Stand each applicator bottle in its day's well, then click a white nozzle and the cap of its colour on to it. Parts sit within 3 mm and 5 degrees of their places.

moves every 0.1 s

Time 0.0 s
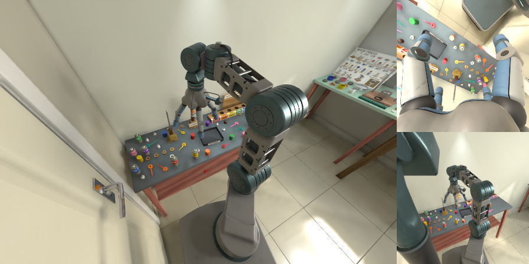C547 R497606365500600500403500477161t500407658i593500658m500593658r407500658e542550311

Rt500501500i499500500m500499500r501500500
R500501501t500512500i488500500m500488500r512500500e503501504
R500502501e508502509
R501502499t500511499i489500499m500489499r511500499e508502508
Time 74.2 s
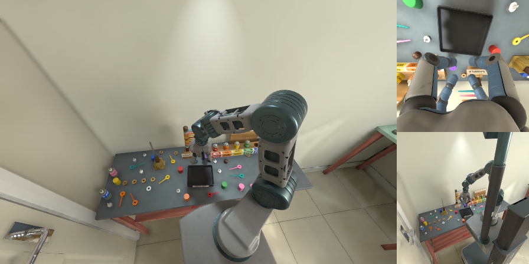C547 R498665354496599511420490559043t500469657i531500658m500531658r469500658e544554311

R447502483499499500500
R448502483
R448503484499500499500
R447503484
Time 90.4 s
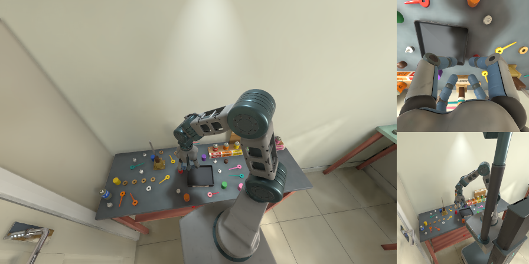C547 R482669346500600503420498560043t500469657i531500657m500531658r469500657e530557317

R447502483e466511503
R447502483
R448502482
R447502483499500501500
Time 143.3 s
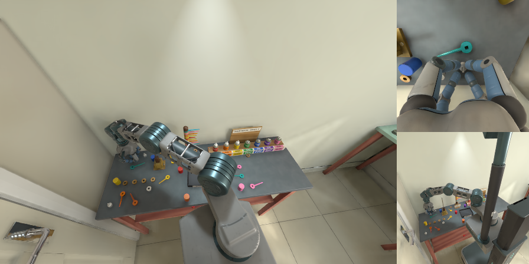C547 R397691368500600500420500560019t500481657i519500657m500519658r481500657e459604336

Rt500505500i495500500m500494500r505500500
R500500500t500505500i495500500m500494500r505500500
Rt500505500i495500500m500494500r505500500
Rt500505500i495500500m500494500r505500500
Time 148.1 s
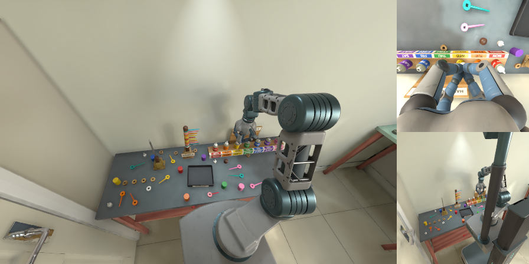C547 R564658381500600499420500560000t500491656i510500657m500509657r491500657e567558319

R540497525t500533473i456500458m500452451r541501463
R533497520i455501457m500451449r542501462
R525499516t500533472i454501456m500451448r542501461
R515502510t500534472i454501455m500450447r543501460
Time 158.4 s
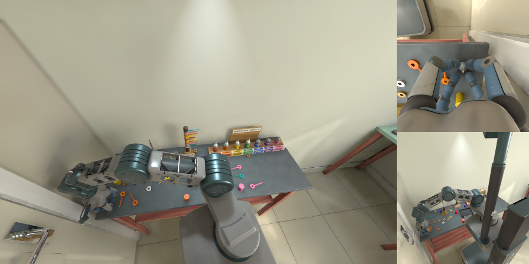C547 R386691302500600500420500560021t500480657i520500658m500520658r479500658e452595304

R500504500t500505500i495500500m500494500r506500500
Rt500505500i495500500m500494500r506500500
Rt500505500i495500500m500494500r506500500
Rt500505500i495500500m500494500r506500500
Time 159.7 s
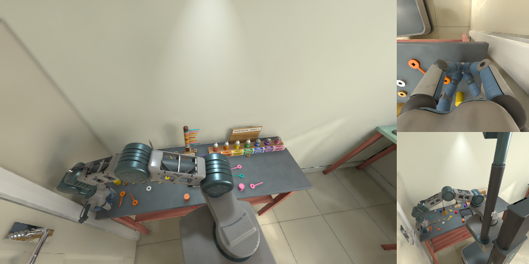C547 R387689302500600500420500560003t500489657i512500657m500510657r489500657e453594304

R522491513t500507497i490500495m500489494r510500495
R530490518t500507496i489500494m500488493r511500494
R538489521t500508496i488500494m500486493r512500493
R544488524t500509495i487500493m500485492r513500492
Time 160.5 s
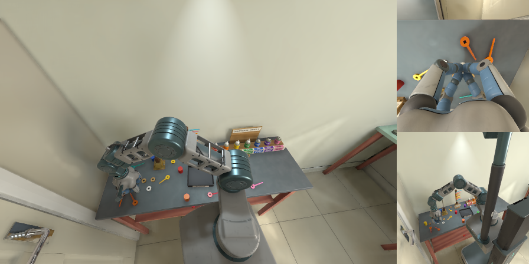C547 R419681319499600500420500560002t500489656i511500656m500510657r490500656e481577314

R551492522500499499500t500512493i482499489m500480487r518499488
R550492522t500513492i481499488m500479486r519499487
R550492522i480499488m500478486r520499487
R550493522t500514492i479499487m500477485r521499487
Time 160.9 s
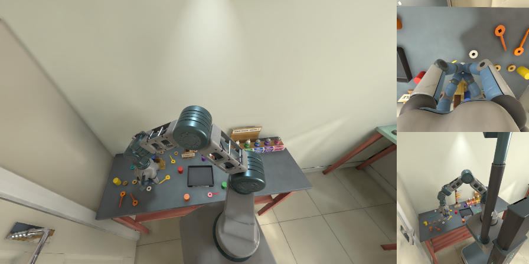C547 R441678329499600500420500560001t500489656i511500656m500509657r490500656e498569317

R550493522t500515491i478499486m500476484r522499486
R550493522i477499485m500475483r523499485
R551493522t500516490i476499484m500474482r524499484
R551493522t500517490i475499483m500473481r525499483
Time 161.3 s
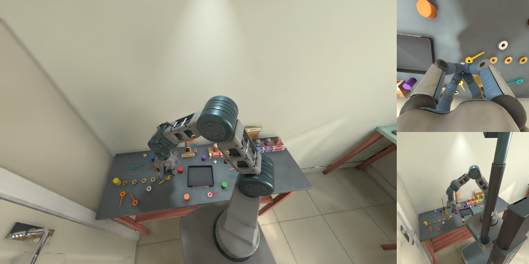C547 R463675338500600500420500560001t500489656i511500656m500509657r491500656e514563319

R550493521t500518489i474499482m500472480r526499482e539492498
R550493521i473499482m500471479r527499481
R551493521t500519488i472499481m500470478r528499480
R551493522t500520487i471499479m500469476r529499479
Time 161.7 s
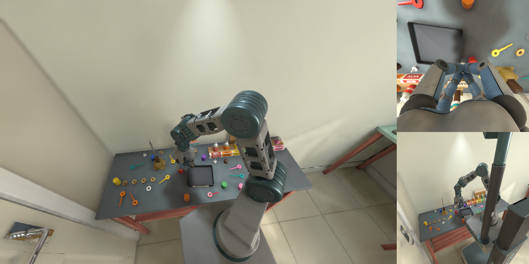C547 R484671348500600500420500560001t500489656i510500656m500509656r491500656e530559318

R551494522i470499479m500468476r530499478
R551494521t500521486i470499477m500467474r531499477
R550493521i469499476r531499476
R550493521t500522485i468499475m500466472r532499475
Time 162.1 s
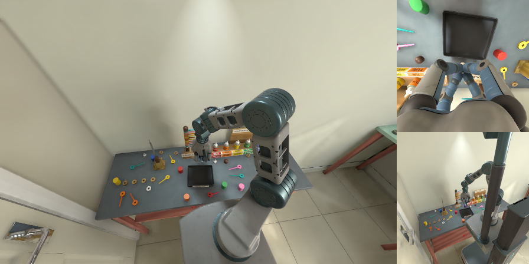C547 R506668357500600500420500560001t500489656i510500656m500509656r491500656e544556317

R551494521t500523484i467499474m500465471r533499474
R551494521i466499474m500464470r534499473
R550493521t500524483i465499472m500463469r535499472
R550493521t500525483i465499472m500462468r535499471
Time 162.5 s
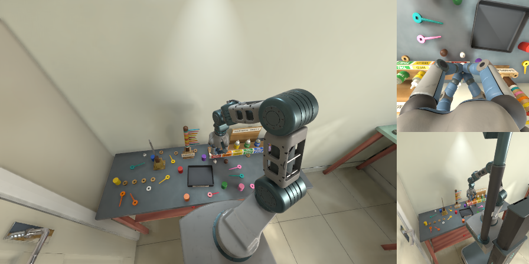C547 R528666366500600500420500560001t500489656i510500656m500509656r491500656e554555316

R550494521t500525482i464499470m500462467r536499470
R551494522t500526481i463498469m500461465r537498468
R551493522i462498468m500460464r538498468e520506503
R551493521t500527480i462498467m500459463r538498467
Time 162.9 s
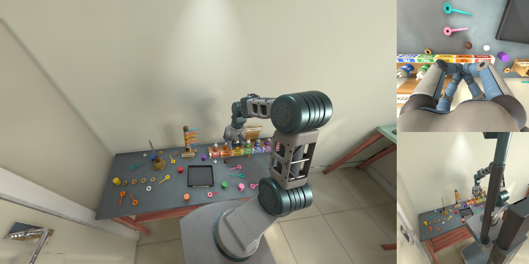C547 R550663375500600500420500560001t500489656i510500656m500509656r491500656e562557317

R551494520t500528479i461498466m500459462r539498465
R550494521i460498465m500458461r540498465
R550494521t500529478i459498464m500457459r541498463
R551494520i459498462m500457458r541498462
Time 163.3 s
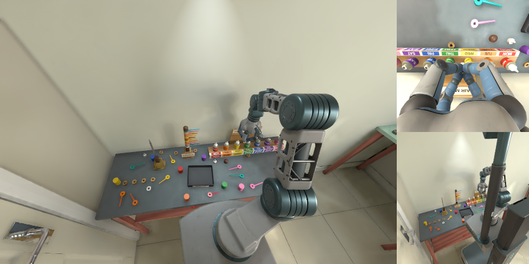C547 R572660384500600499420500560001t500489656i510500656m500509656r491500656e570560322

R549494519501501499500t500530477i458498462m500456457r542498461
R546495517t500531476i457498460m500455456r542498460
R540496514i457498460m500455455r543498459
R533497512t500532475i456498458m500454453r544498458
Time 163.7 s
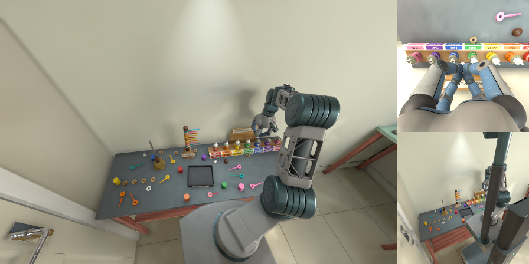C547 R592658392500600500420500560000t500490656i510500656m500509656r491500656e577564327

R522500508t500532474i456498457m500454452r544498456
R511504504i455498456m500453451r545498456
R503505501500500500500t500533473i455498455m500453450r545498454
Rt500534472i454498453m500452448r546498453
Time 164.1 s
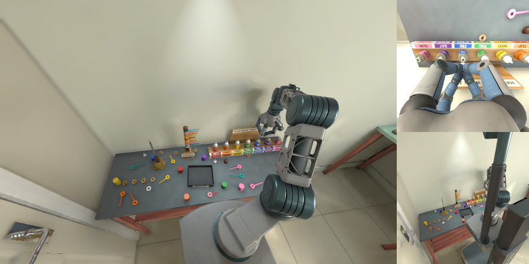C547 R598659394500600500420500560000t500490656i510500656m500509656r491500656e580566329

Ri454498452m500452447r546498452
Ri454498453r546498452
Ri454498453r546498452
Ri454498453r546498452
Ri454498453r546498452
Ri454498452r546498452
Ri454498452r546498452
R500504501i454498452r546498452
R500513502i454498453r546498452
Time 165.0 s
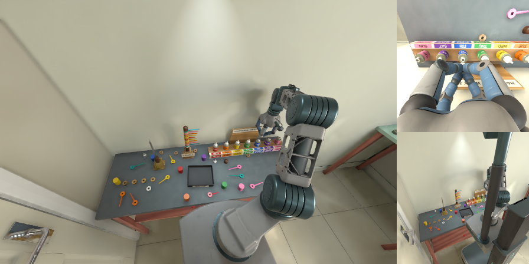C547 R598660394500600500420500560000t500490656i510500656m500509656r491500656e580566330

R499519502i454498453r546498452e503509505
R499520501i454498453r546498452
R500517500t500534471i454498453r546498452
R500512500i454498453r546498452
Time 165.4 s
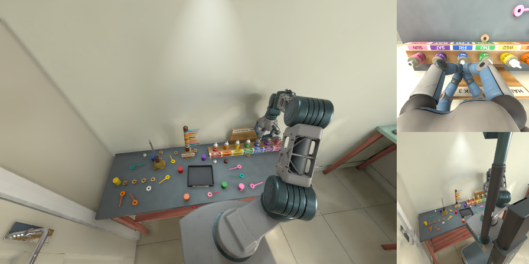C547 R598668394500600500420500560000t500490656i510500656m500509656r491500656e581570332

R500508500i454498453r546498452
R500507499i454498453r546498452
R500509500i454498453r546498452
R500511500i454498453r546498452
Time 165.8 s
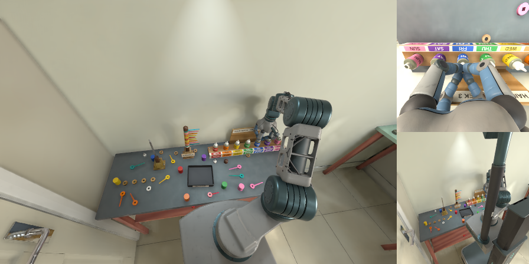C547 R598671395500600500420500560000t500490656i510500656m500509656r491500656e582571333

R500513500i454498453r546498452
R500515500i454498453r546498452
R500516500i453500451m500452449r547500450
R500513500
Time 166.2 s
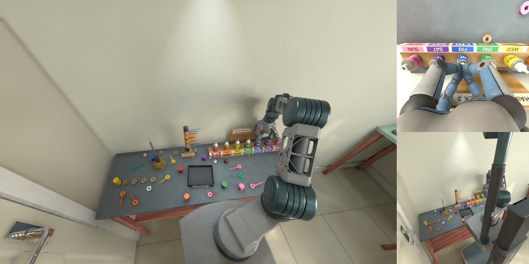C547 R598672395500600501420500560000t500490656i510500656m500509656r491500656e582572335

R500510500
R500504500
R500498500
R500493500
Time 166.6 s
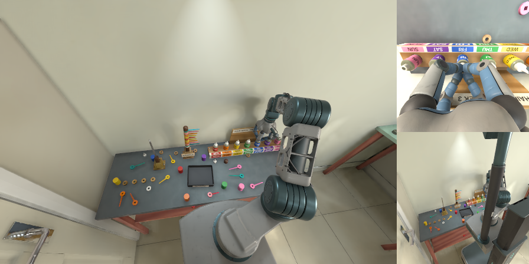C547 R597672394500600500420500560000t500490656i510500656m500509656r491500656e582571334

R500490500
R500492500
R500496500
hold
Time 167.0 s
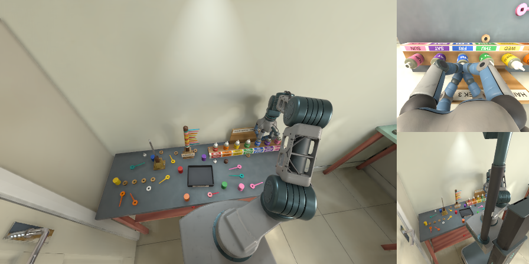C547 R597669394500600500420500560000t500490656i510500656m500509656r491500656e581570333

hold
hold
R500505500
R500509500t500527480i461500466m500460464r539500465
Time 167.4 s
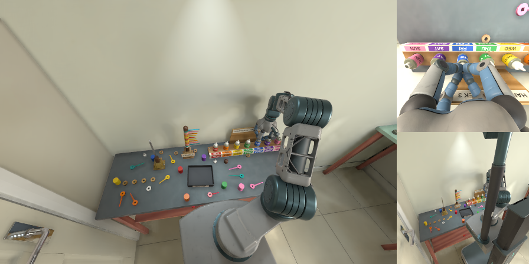C547 R598671394500600500420500560000t500490656i510500656m500509656r491500656e581570333

R500508500t500510495i485500491m500484491r515500491
R500504500t500499500i501500500m500501500r499500500
R500502500t500497500i503500500m500503500r497500500
R500501500t500495500i505500500m500505500r495500500
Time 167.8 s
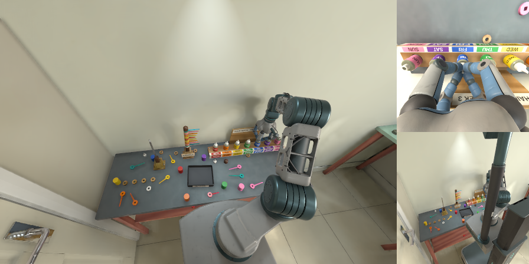C547 R598672394500600500420500560006t500487656i513500656m500512657r488500656e582571334

Rt500491500i508500500m500510500r491500500
Rt500491501i508500501m500510501r491500501
Rt500496501i505500501m500506501r494500501
hold
hold
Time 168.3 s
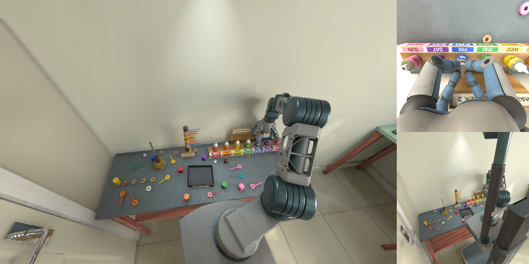C547 R598672394500600500420500560023t500479657i521500657m500521658r479500657e582571334

R500496500
R500492500
R499487500
R498483498
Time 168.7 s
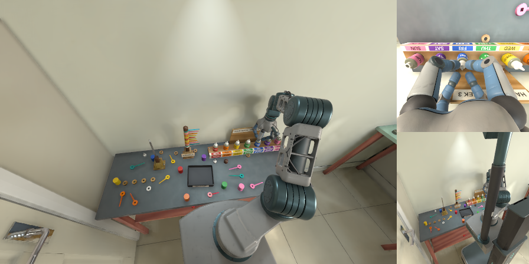C547 R597668394500600500420500560023t500479657i521500657m500521658r479500657e581570333

R493482495
R487484491
R479488486
R471493482
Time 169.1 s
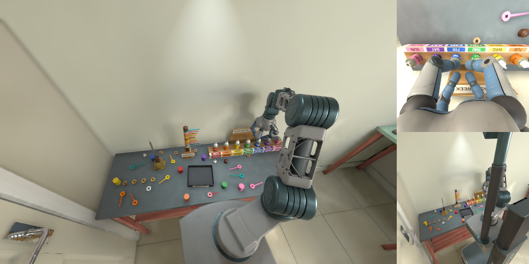C547 R590662390500600500420500560023t500479657i521500657m500521658r479500657e578565327

R462499478501501500500
R456504477503501500500e485488477
R453508479504500501500
R452511482505500502500
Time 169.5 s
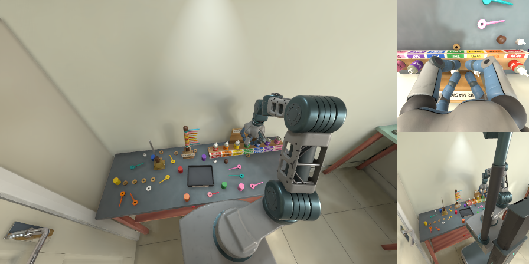C547 R572664381500600505421497561023t500479657i521500657m500521658r479500657e572559319

R451512485505500501500
R451512485505500501500
R451510484505500501500
R451509483505500501500
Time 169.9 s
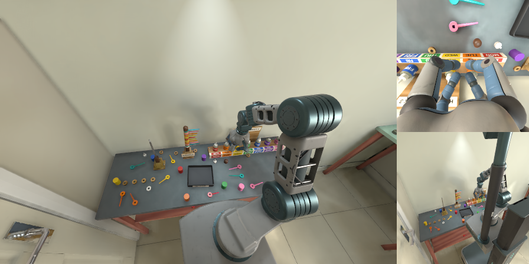C547 R551669374499599513421491561023t500479657i521500657m500521658r479500657e564556314

R451509483503499501500
R453510483502499501500
R457512485
R463515487e481506507
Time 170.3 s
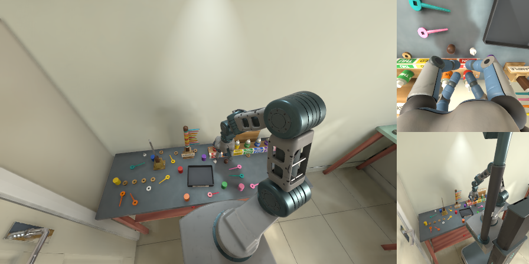C547 R531674367498599516421489560023t500479657i521500657m500521658r479500657e555555314

R474518491
R485519495
R493516498
R498511499
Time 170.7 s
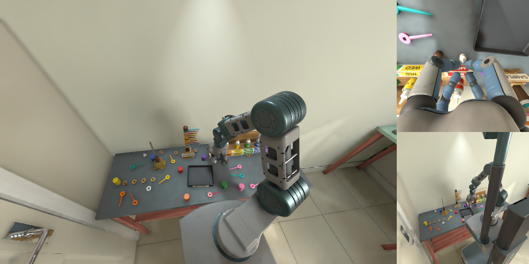C547 R525681365498599516421489560023t500479657i521500657m500521658r479500657e549558318

hold
R501501500
hold
hold
R500508500
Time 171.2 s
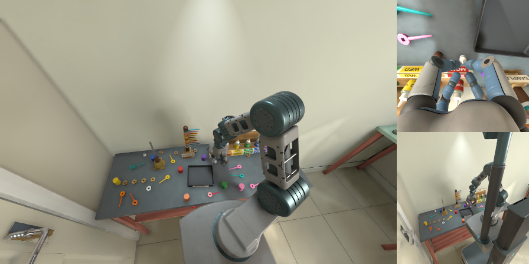C547 R526682365498599516420489560023t500479657i521500657m500521658r479500657e549559319

R500516500
R500519501
R500516500t500504500i496500500m500494499r504500500
R500511500m500494499
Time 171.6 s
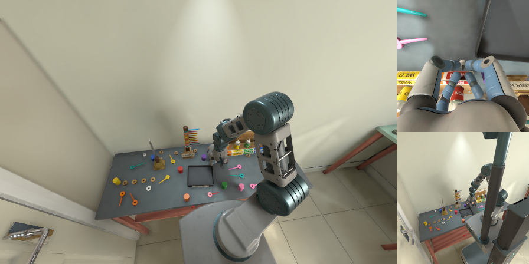C547 R526689365498599516421489560021t500480657i520500657m500520658r480500657e546562324

R500506500t500504500i496500500m500495500r505500500
Rt500504500i496500500m500496500r505500500
Rt500504500i496500500m500496500r505500500
R500500500t500505500i496500500m500495500r505500500
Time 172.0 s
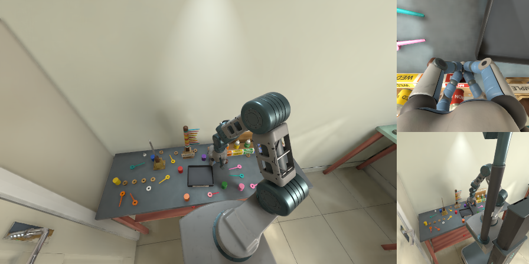C547 R526690365498599516420489560009t500486657i515500657m500514657r486500657e545563325

Rt500505500i495500500m500496500r505500500
Rt500505500i495500500m500495500r505500500
Rt500499500i500500499m500500499r506500500
Rt500504498i494500497m500494497r506500497
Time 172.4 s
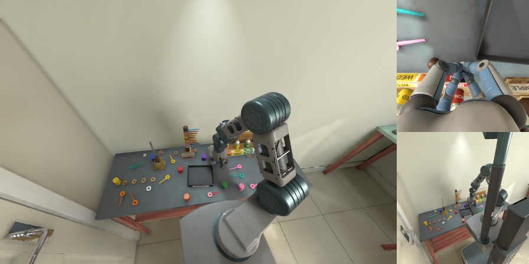C547 R526690365498599516420489560005t500488658i513500658m500512658r489500659e545563325

Rt500506496i491500495m500491495r508500495
R500500500t500507496i490500495m500490495r508500494
R500496500i490500494m500489494r509500494
R501492500t500507497i489500494m500488494r510500494
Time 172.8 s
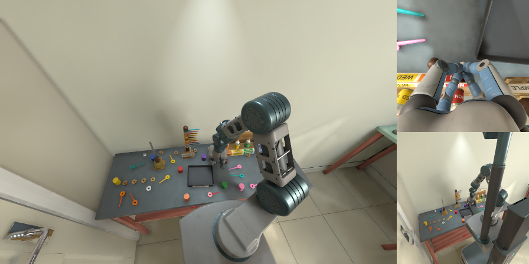C547 R526690365498599516420489560002t500490657i512500657m500511657r490500657e545563324

R509489502t500507496i488500493m500487493r511500493
R519487505t500508496i487500493m500486493r513500493
R529483509499500500500t500509495i486500492m500485492r514500492
R537480510t500510495i485500492m500484491
